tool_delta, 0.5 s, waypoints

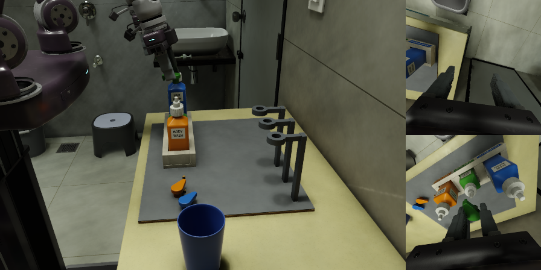R -93 267 873, 28 96 -5, 21 -1 98, 28. L -203 261 1162, 14 99 3, -17 0 99, 73. Base. Camera 1420, -1 47 88, 100 2 0

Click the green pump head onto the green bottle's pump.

R509498539502501499490 L500500500 B500500500
